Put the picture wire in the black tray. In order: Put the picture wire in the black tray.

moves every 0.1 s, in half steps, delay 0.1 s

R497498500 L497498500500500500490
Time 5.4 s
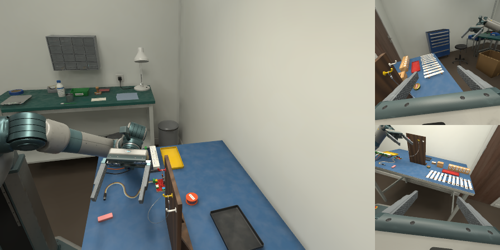C527 R365638237580547537542499409128e256640268 L452628367498533405400499502128e414660483

L499498501501498501500
L501498501504494504485
R497498503 L507498498509488508500
L513500498513480515489
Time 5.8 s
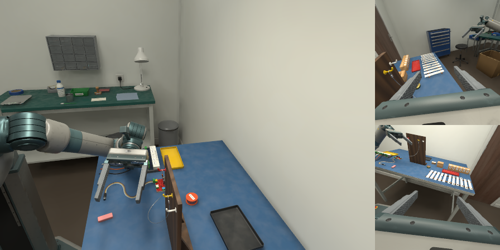C527 R365638237580547537542499409128e257640268 L452628367499534406400497500107e414660483

L517500497518474519500
L520502496521470522490
L521502495522468523500
L522502493524466525489
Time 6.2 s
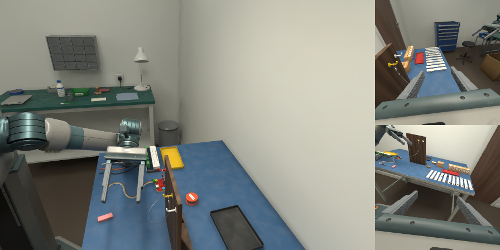C527 R365638237580547537542499409128e256640268 L455629366508544411402487484086e419653486

L522502493524466525500
L522500493524466525490
L521502495524468525500e575440472
L520500494522468523489e578446460
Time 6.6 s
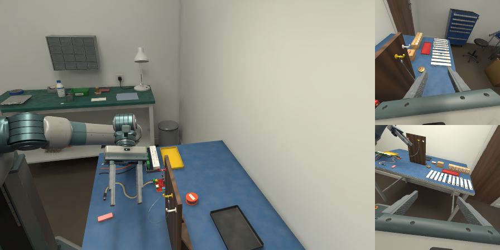C527 R365638237580547537542499409128e256640268 L460629365517558420410477463065e429641486

L522500493522468523500e577446455
L522500493522466523490
L522500493524466525500
L521500492524466525496e574438440
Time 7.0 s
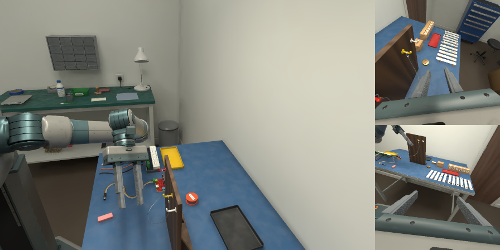C527 R365638237580547537542499409128e256640268 L464630364522570433423471444044e442632480

L521500492523468522500e570442436
L522500493522466520500
L521500498522466515500
L519500504517462508500
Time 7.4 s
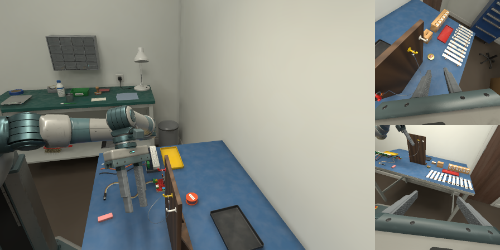C527 R365638237580547537542499409128e256640268 L467630362523581446437470428040e453622471

L517502508515460498500
L515504511512458490500
L513504512514458485500
L513504515512458484500
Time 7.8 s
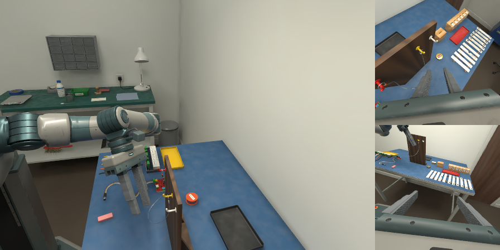C527 R365638237580547537542499409128e256640268 L471631363535586462459478412040e460613464

L515504514512458484500
L516504512512458484500
L517502508512458484500
L519500504512458484500
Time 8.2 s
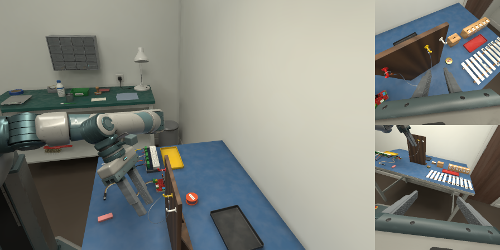C527 R365638237580547537542499409128e256640268 L474632365548584476477486404040e465605457

L520500499512458484500
L522500496512456484500
Re503500500 L518500495512462487500e524430418
L515498498510468490500e514430432
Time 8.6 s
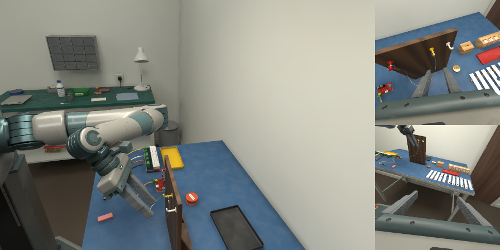C527 R365638237580547537542499409128e256640268 L478633365560580498504495400040e470595445

L514496499508472491500e509426446
L514494502507474490500
L511496502505478491500
L507498501505484494500
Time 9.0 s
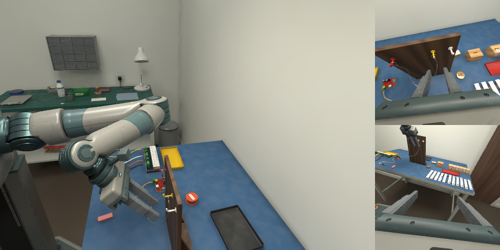C527 R365638237580547537542499409128e256640268 L481633364564576512520499402040e472584435

hold
hold
hold
hold
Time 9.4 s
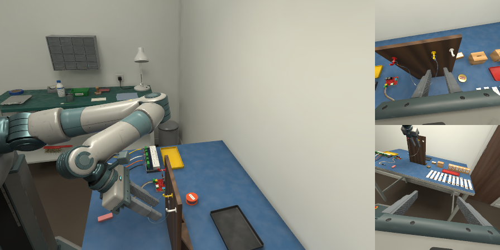C527 R365638237580547537542499409128e256640268 L482633364564575517526500403040e472580431

hold
R497498500
L496496502
L494494503
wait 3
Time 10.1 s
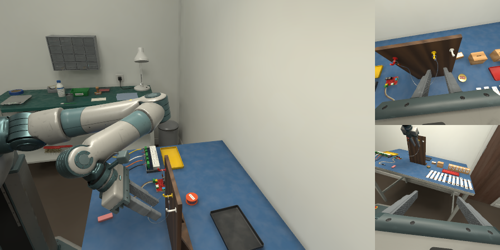C527 R365638237580547537542499409128e256640268 L481633364564575517525500403040e472580431

L503498503499500499490
L510498507499500499486
L520500511
L527500512500500500500
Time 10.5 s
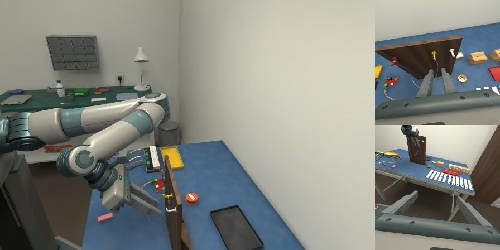C527 R365638237580547537542499409128e256640268 L482633365565574517525500403026e472580431

L530500512
L529500510
L520500508
L512498505
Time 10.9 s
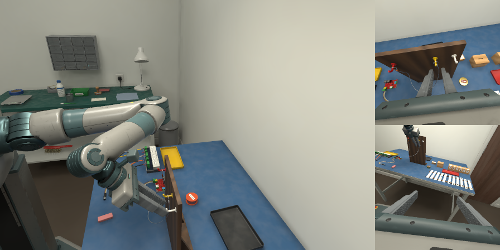C527 R365638237580547537542499409128e256640268 L487634366564575517525500403026e472585435

L504498504
hold
hold
L499496501500500500474
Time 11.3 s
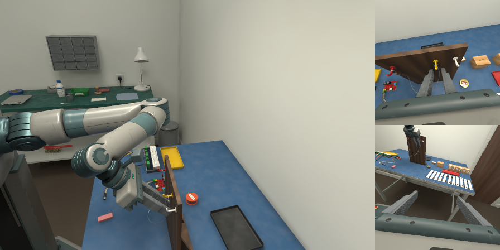C527 R365638237580547537542499409128e256640268 L489634367564575517525500403026e472586437

hold
hold
hold
L496498502
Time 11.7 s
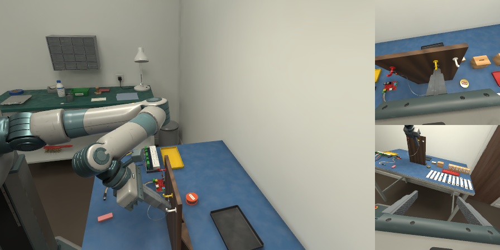C527 R365638237580547537542499409128e256640268 L489634367564575517525500403000e472586437

hold
hold
hold
hold
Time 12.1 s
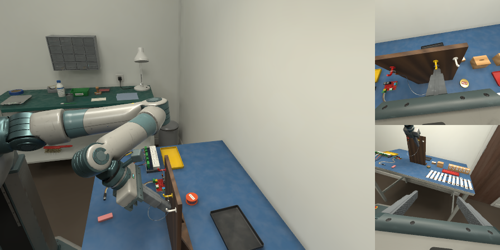C527 R365638237580547537542499409128e256640268 L489634367564575517525500403000e472586437

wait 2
L496494502
L494492500
L489488498e500476489
L484484496e499470486
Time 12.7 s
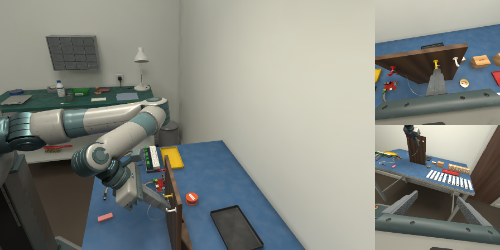C527 R365638237580547537542499409128e256640268 L489633367564575517525500403000e472586436

L479480497e499466486
L476480497e499464486
L472480495e498456482
L469480493e496446478
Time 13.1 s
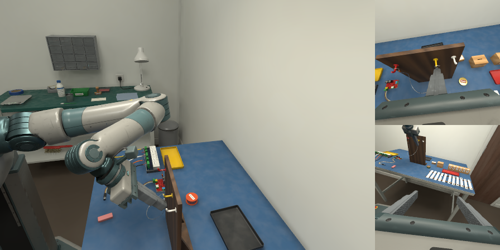C527 R365638237580547537542499409128e256640268 L486631366564575517525500403000e472581435

L470484494e495448476
L474486495e495456479
Le495470485
hold
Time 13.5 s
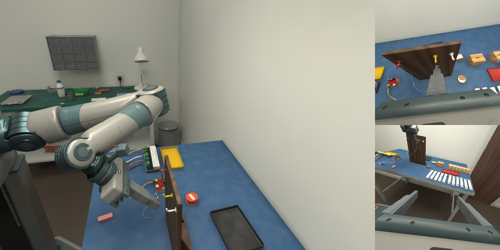C527 R365638237580547537542499409128e256640268 L482628365565574517525500403000e471574432

hold
hold
hold
L496496502
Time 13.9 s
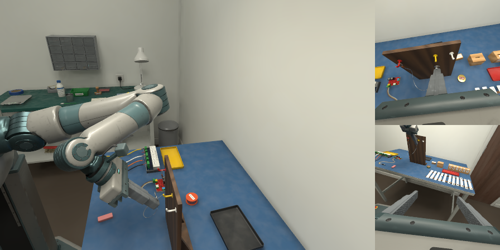C527 R365638237580547537542499409128e256640268 L481628365564575517525500403000e471572431

hold
L496494502
L490486502500502500500
L480472501501504499500e494466495
L466448499500508497500e483434492
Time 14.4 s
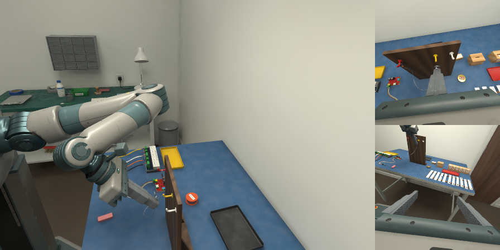C527 R365638237580547537542499409128e256640268 L481628365564575517525500403000e471572432

L450426498500510497500e470398494
L438406497499512499500e450368495
L429394497500514500500e431344501
L425386499501514499500e408330511
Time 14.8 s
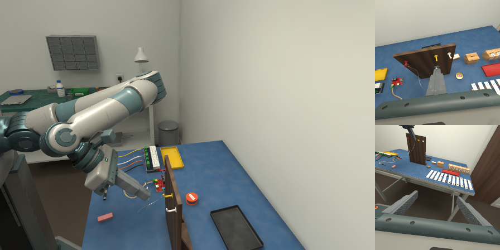C527 R366638237580547537542499409128e256640268 L475619364566574514521500402000e466558431

L425384499501514499500e389330517
L424384500500514500500e379346525
L423384497500514500500e391380527
L423384497499514499500
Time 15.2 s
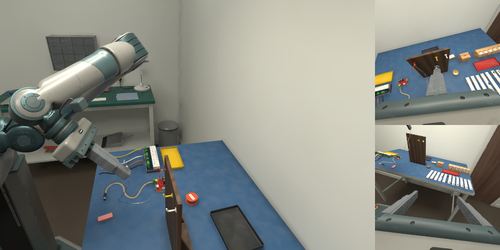C527 R365638237580547537542499409128e256640268 L463601363568573508512500401000e449530434

L425386496499516499500e431444521
L425386496500516500500e447458516
L426384497500516500500e448462515
L426384497501514499500e444460514
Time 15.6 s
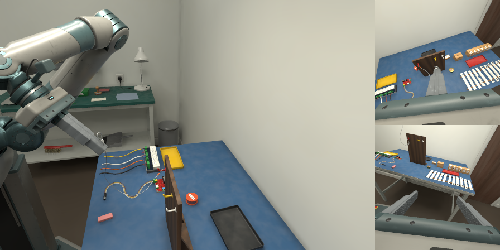C527 R365638237580547537542499409128e256640268 L449579363569572501502499400000e436518439

L432386500500514497500e443464515
L447390508500514497500e456476522
L471394517500516497500e466490534
L504400531500516497500e483508547
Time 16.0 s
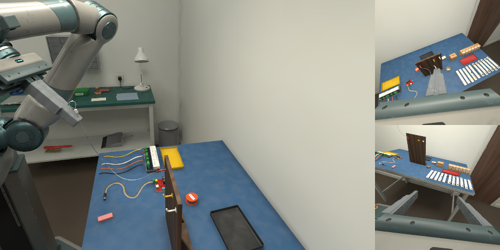C527 R365638237580547537542499409128e256640268 L438560362569572495493499400000e427512443

L530408538501514499500
L544416544501512499500
L547426541500508497500
L537438531
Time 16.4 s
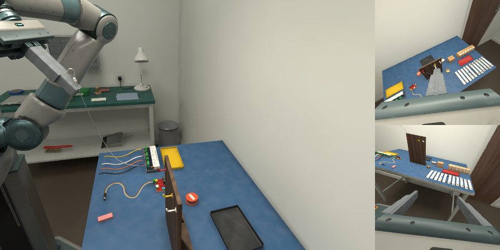C527 R365638237580547537542499409128e256640268 L440544368569572489484500401000e426515451

L523450522500502497500
L512464514
L506476508
hold
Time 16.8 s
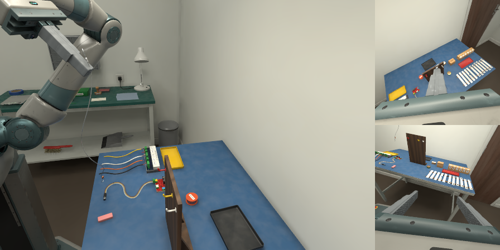C527 R365638237580547537542499409128e256640268 L446535372569571487482500402000e427517455

hold
hold
hold
hold
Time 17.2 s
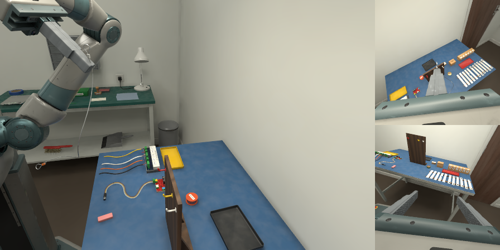C527 R365638237580547537542499409128e256640268 L446533372569571487482500402000e426517455

hold
hold
hold
hold
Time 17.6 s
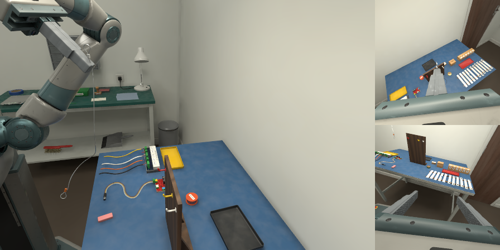C527 R365638237580547537542499409128e256640268 L446533372570571487482500402000e426517455

hold
hold
hold
hold
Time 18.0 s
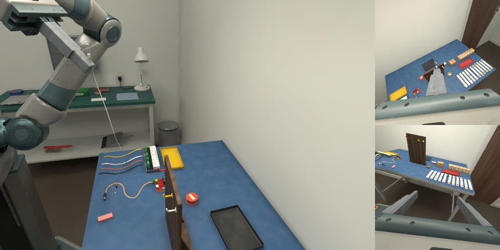C527 R365638237580547537542499409128e256640268 L446533372570571487482500402000e426517455

hold
hold
hold
hold
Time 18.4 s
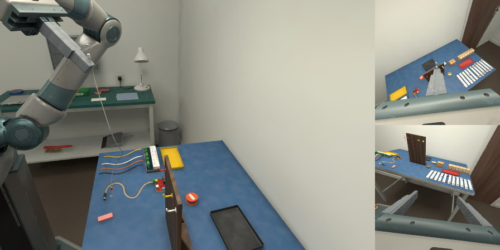C527 R365638237580547537542499409128e256640268 L446533372570571487482500402000e426517455

hold
hold
hold
hold
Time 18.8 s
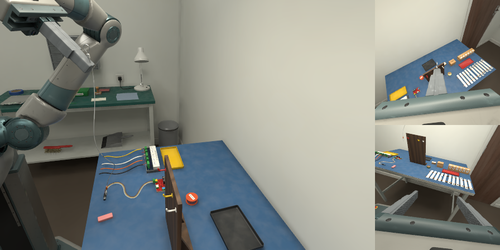C527 R365638237580547537542499409128e256640268 L446533372570571487482500402000e426517455

hold
hold
hold
hold
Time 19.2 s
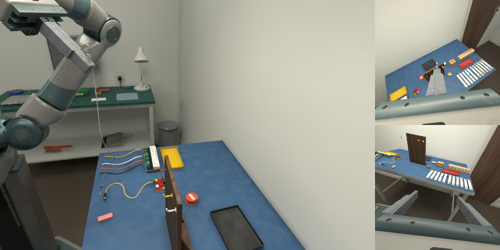C527 R365638237580547537542499409128e256640268 L446533372570571487482500402000e426517455

hold
hold
hold
hold
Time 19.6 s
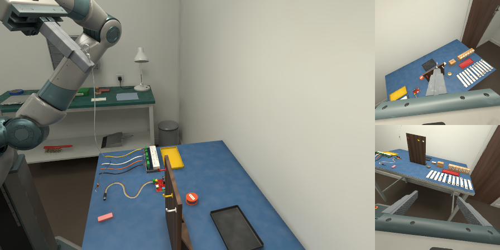C527 R365638237580547537542499409128e256640268 L446533372570571487482500402000e426517455

hold
hold
hold
hold
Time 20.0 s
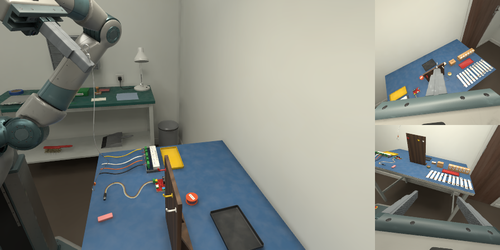C527 R365638237580547537542499409128e256640268 L446533372570571487482500402000e426517455

hold
hold
hold
hold
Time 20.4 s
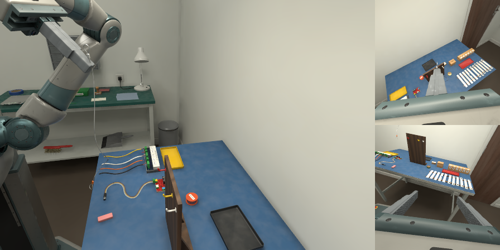C527 R365638237580547537542499409128e256640268 L446533372570571487482500402000e426517455

hold
hold
hold
hold
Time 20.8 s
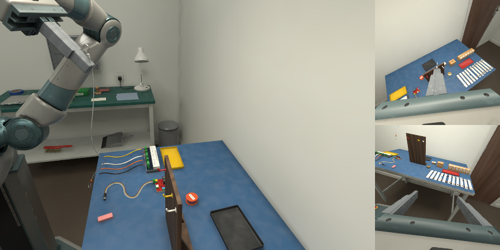C527 R365638237580547537542499409128e256640268 L446533372570571487482500402000e426517455

hold
hold
hold
hold
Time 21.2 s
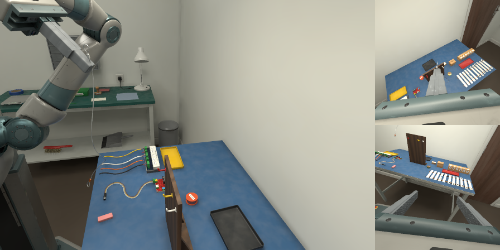C527 R365638237580547537542499409128e256640268 L446533372570571487482500402000e426517455

hold
hold
hold
hold
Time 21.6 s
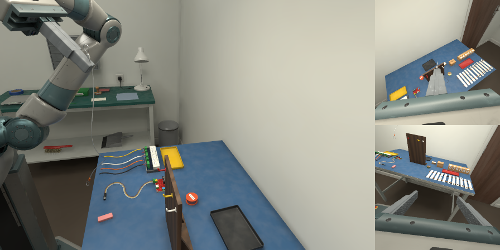C527 R365638237580547537542499409128e256640268 L446533372570571487482500402000e426517455

hold
hold
hold
hold
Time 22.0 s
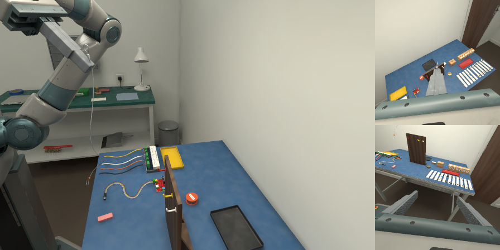C527 R365638237580547537542499409128e256640268 L446533372570571487482500402000e426517455

hold
hold
hold
hold
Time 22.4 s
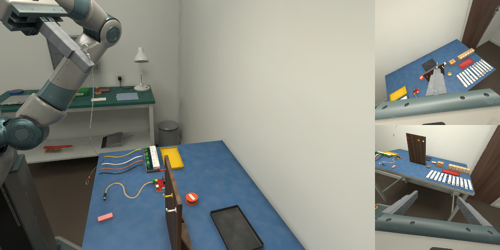C527 R365638237580547537542499409128e256640268 L446533372570571487482500402000e426517455

hold
hold
hold
L503494503499498501500
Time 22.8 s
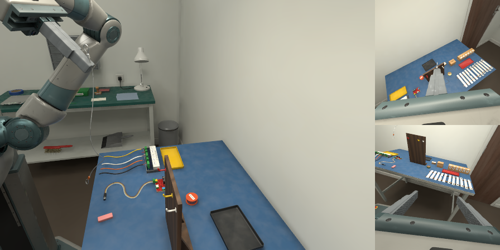C527 R365638237580547537542499409128e256640268 L446533372570571487482500402000e426517455

L510490507496496502500e492498503
L523484510493492505500e485496511
L535476516490486505500e488498510
L550468519486482506500e499502504
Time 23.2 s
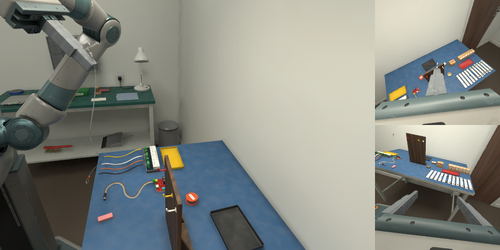C527 R365638237580547537542499409128e256640268 L448532372569571487484498401000e425517456

L565460522482478508500e508506500
L582454527478472509500e515506495
L593448532475468512500
L602448534472464512500
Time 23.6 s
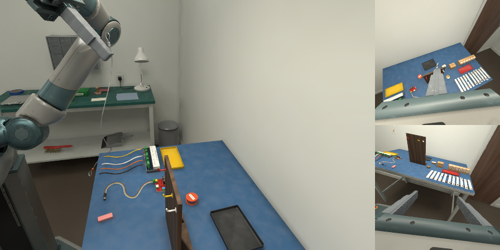C527 R365638237580547537542499409128e256640268 L459526376567574489496488401000e426518457

L606448535472462512500
L612454535471462511500
L615460535471462511500
L616470536471462511500e526504466
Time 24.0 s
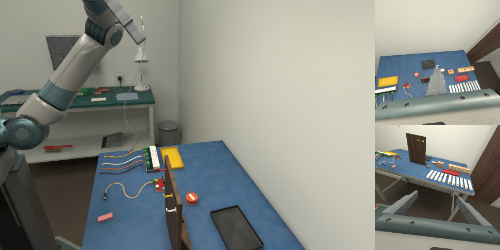C527 R365638237580547537542499409128e256640268 L477518381562578490519473406000e428518454

L619476536472462512500e528504461
L622484536472462512500
L622490536471462511500
L617498535471462511500
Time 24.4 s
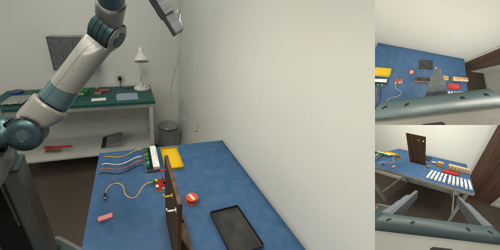C527 R365638237580547537542499409128e256640268 L497514387557582490541461418000e433519448

L613504534471462511500
L600518530474462511500
L589532525474462511500
L573552521472462512500
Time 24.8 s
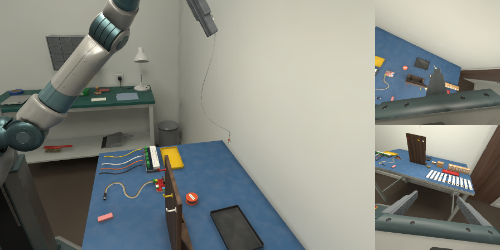C527 R365638237580547537542499409128e256640268 L517515392552584488561453437000e437519440

L560568517471462511500
L544588514471462511500e547562535
L532602510471462511500e549578553
L520614505471462514500
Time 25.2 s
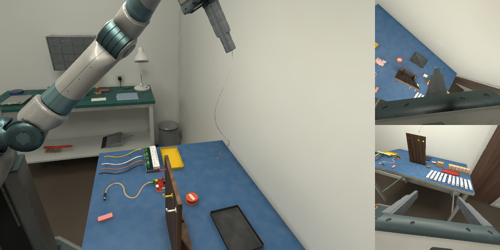C527 R365638237580547537542499409128e256640268 L529526395549586485577450461000e444526441

L513620504471462514500
L510624504471464514500
L510626504471464514500
L510626504471464517500e547622538
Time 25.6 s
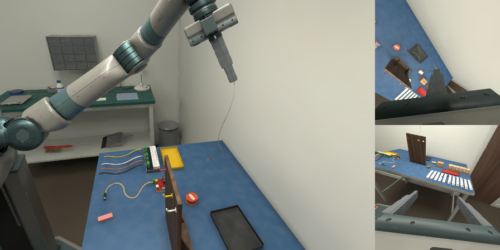C527 R365638237580547537542499409128e256640268 L533547396546587481586451488000e451542452

L511624502471464517500e548630525
L510614501474466514500e540622518
L507602501478470512500e523598522
L504592501479472511500e504564531
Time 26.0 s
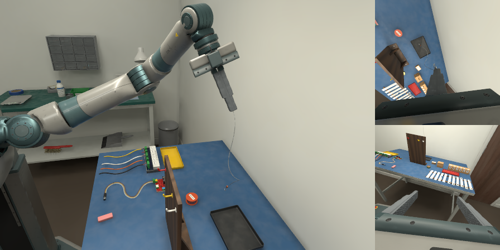C527 R365638237580547537542499409128e256640268 L535568397543587475590459514000e459564459

L503588503481474512500e491542536
L504582504481476512500
L504574504483480509500
L504558504488484508500
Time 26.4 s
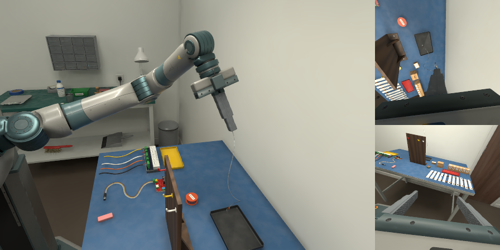C527 R365638237580547537542499409128e256640268 L537584396542586471589468533000e458574465

L502542504490488505500
L499524504494492503500
hold
L496502502499498501500
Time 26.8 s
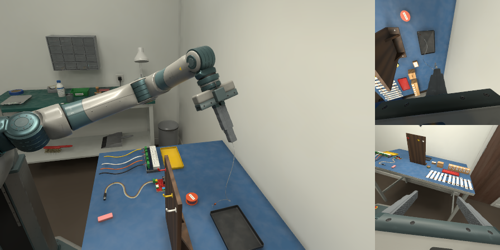C527 R366638237580547537542499409128e256640268 L538592397542586469587473542000e456576469

hold
hold
hold
hold
